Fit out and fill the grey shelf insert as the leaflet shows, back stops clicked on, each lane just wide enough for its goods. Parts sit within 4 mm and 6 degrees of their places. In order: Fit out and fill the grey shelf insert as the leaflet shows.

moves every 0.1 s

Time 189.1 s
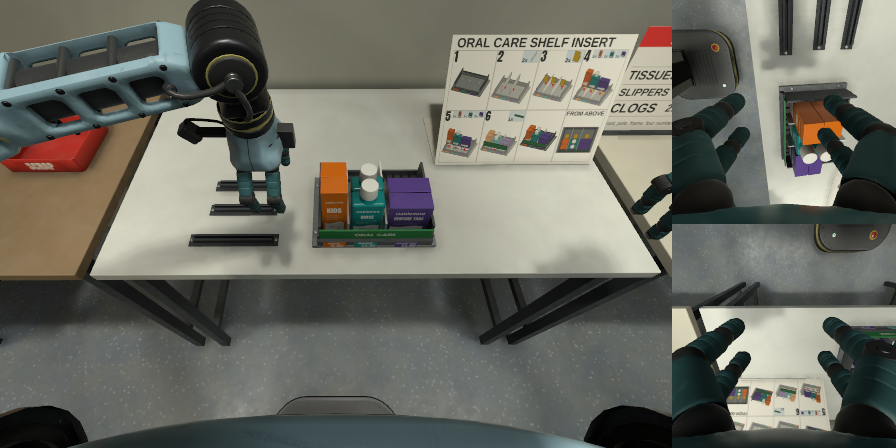C557 R609582305499600500400499499069t518457631i519543631m481542631r481458631e627550234 L475595331500599514502486599070t518543631i519457631m481457631r481543631e404546295 E500557

hold
hold
hold
hold
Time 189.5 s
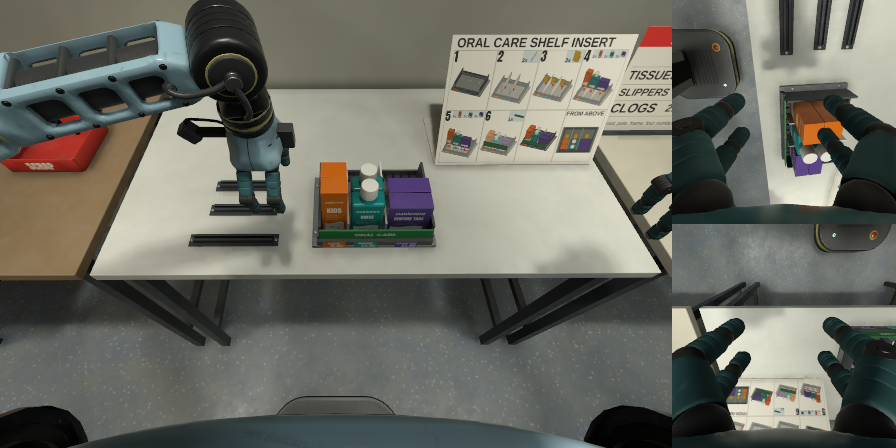C557 R609582305499600500400499499069t518457631i519543631m481542631r481458631e627550234 L475595331500599514502486599070t518543631i519457631m481457631r481543631e404546295 E500557

hold
hold
hold
hold
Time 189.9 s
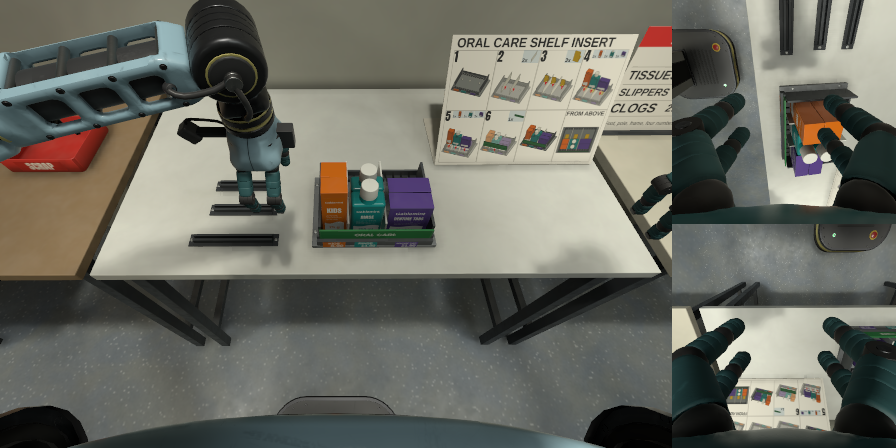C557 R609582305499600500400499499069t518457631i519543631m481542631r481458631e627550234 L475595331500599514502486599070t518543631i519457631m481457631r481543631e404546295 E500557

done
